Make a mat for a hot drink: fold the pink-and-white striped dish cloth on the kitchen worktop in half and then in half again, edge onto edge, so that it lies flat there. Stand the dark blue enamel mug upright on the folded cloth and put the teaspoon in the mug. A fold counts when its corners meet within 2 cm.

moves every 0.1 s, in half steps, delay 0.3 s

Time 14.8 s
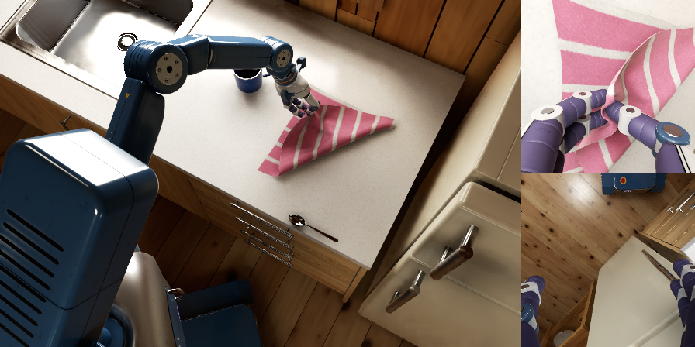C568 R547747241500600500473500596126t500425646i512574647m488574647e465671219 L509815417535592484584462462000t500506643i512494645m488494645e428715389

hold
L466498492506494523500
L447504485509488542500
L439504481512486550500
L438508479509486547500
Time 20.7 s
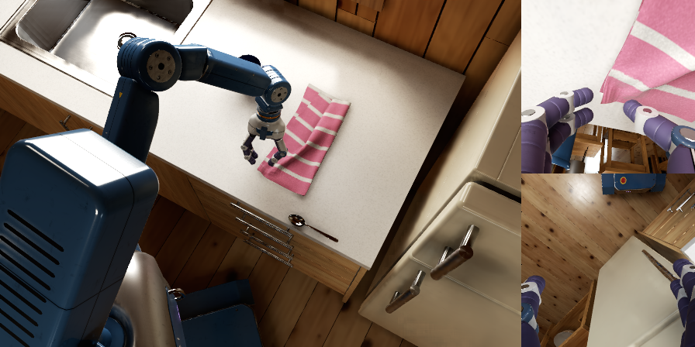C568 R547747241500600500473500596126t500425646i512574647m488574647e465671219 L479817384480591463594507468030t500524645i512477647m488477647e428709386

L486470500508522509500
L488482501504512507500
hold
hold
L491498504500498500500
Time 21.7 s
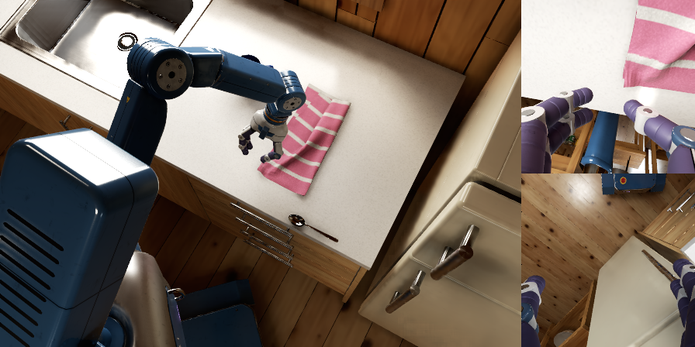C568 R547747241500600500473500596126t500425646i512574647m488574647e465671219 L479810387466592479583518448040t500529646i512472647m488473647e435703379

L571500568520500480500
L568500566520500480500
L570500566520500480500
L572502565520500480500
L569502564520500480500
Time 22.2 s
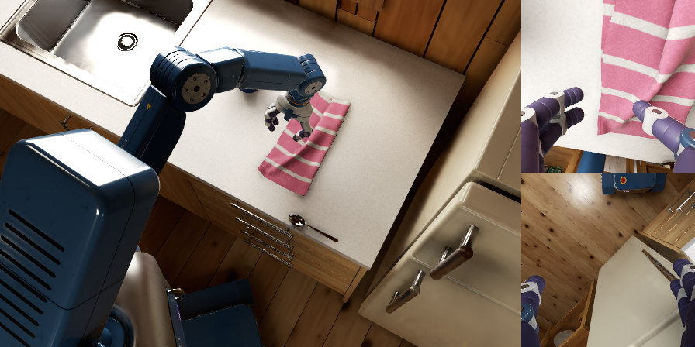C568 R547747241500600500473500596126t500425646i512574647m488574647e465671219 L499811404481598494586513450050t500534645i512467647m488467647e446708375

L569502564520500480500
L563508559517500482500
L544510541513502487500
L514506517
hold
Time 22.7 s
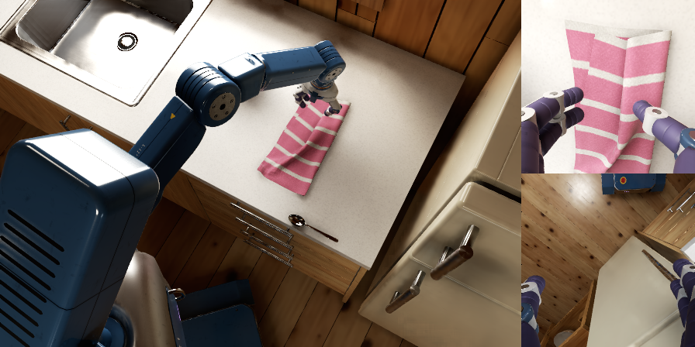C568 R547747241500600500473500596126t500425646i512574647m488574647e465671219 L520812422498600510587506451050t500534645i512467647m488467647e457721372

hold
hold
hold
L483520492503514501500t500502500i500498500m500498500
L487532494506528498500
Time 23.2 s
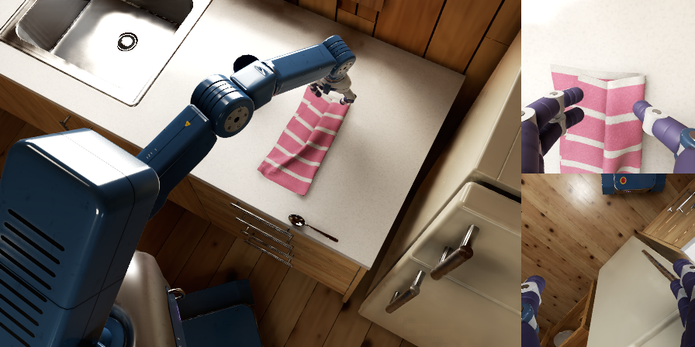C568 R547747241500600500473500596126t500425646i512574647m488574647e465671219 L527813427504599514587504450050t500534645i512467647m488467647e459725372

L487538494506534498500m500498500
L489532495505532497500
L488528496503520498500
L485526496
L484524494
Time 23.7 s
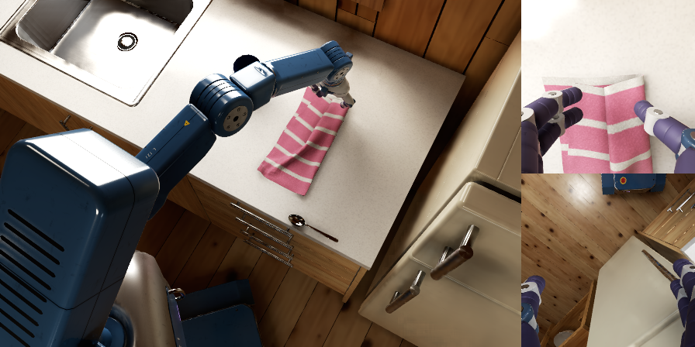C568 R547747241500600500473500596126t500425646i512574647m488574647e465671219 L528819428510598517574504432053t500536645i512466647m488466647e459726373

L483522492
L483518492
L481510493t500503500i500497500m500497500
L479508494499500503500t500504500m500496500
L479508497t500507500i500494500m500493500
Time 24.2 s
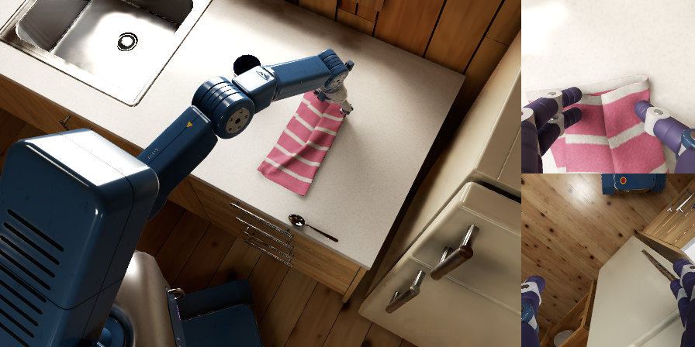C568 R547747241500600500473500596126t500425646i512574647m488574647e465671219 L528825428511598517571504430053t500536645i512465647m488465647e460729373

L477508498t500507500m500492500
L476508497t500508500i500495500m500491500
L476506497t500508500i500496500m500493500
L475506495t500510500i500494500m500492500
L477506494t500509500m500495500
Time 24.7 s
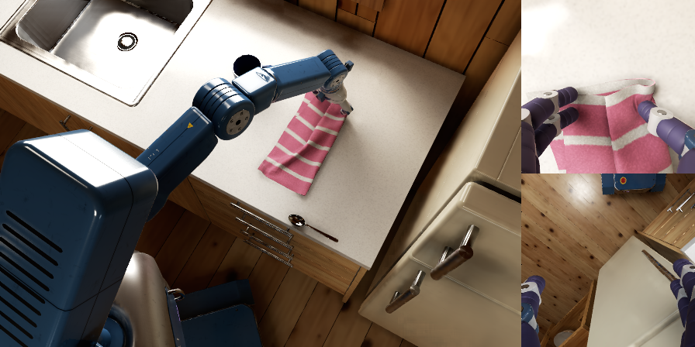C568 R547747241500600500473500596126t500425646i512574647m488574647e465671219 L528825429512598517571504430064t500541645i512460647m488459646e460729373

L478506496t500510500i500494500m500496500
L476506497t500508500m500498500
L476506497t500509500i500494500m500496500
L476504497
Lt500507499i500495499m500494500
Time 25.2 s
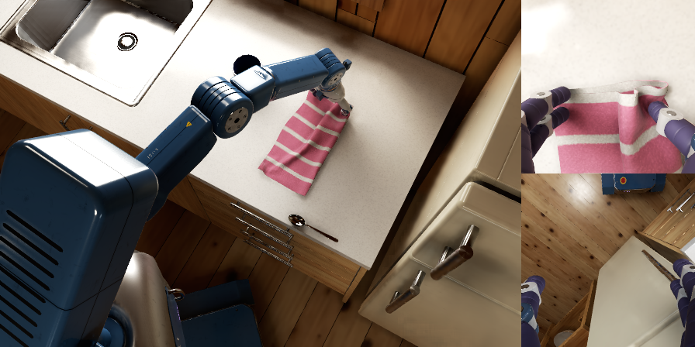C568 R547747241500600500473500596126t500425646i512574647m488574647e465671219 L527825430512598517571504430084t500553645i512452647m488451646e459729374

L477506494m500495500
L477504494t500502500i500497500m500497500
L478504496
L479504494t500498500m500499500
Lt500497501
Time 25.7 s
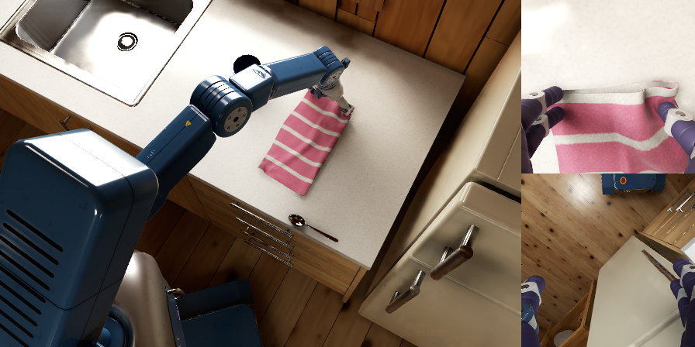C568 R547747241500600500473500596126t500425646i512574647m488574647e465671219 L526825431512598517571504430098t500561645i512446646m488446647e458729375

Lt500496501
Lt500495501m500499500
L481502493i500501500m500501500
L481490493t500493501i500504500m500504500
L482472491501498502500t500490501i500507501m500507501
L480452477501500502500t500485501i500511501m500511501
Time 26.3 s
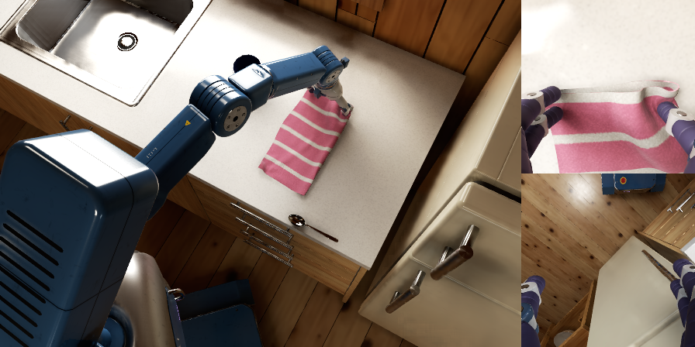C568 R547747241500600500473500596126t500425646i512574647m488574647e465671219 L526825431512598517571504430097t500559645i512445647m488445647e458729375

L473448456499502503500t500485500i500512500m500512500
L462458429496512505500t500497499i500507499m500507499
L457478413496520508500t500499499i500510499m500511499
L454488406494526509500t500498500i500512500m500512500
L456494405492526510500t500493500i500512500m500512500
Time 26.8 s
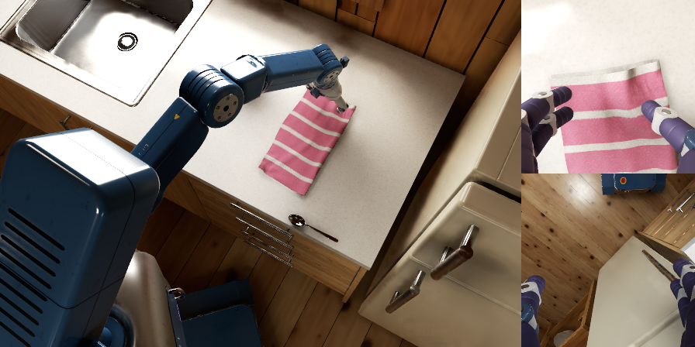C568 R547747241499600500473500596126t500425646i512574647m488574647e465671219 L523816422511598516568504427067t500542646i512458647m488458647e453715374

L455494403491526511500t500489500i500505500m500505500
L455492403491526511500t500492500m500501500
L456492402492528510500t500494499i500506499m500506499
L455492400492528510500t500495500i500503500m500502500
L455494400492528510500t500494499i500504499m500504499
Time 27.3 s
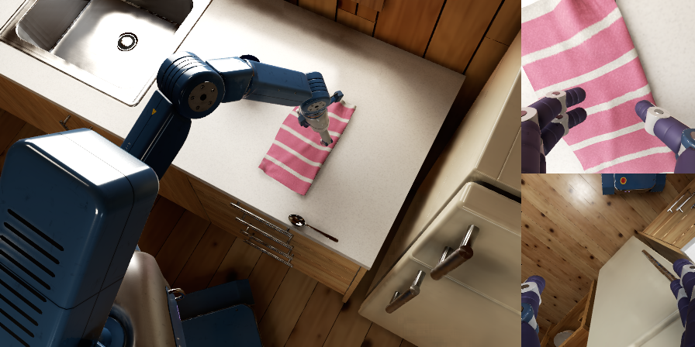C568 R547747241499600500473500596126t500425646i512574647m488574647e465671219 L513814397506600507548503412047t500534646i512469647m488470647e447702370

L460494407491526508500t500498500i500499500m500499500
L471496442494516506500i500499500
L486498478
hold
hold
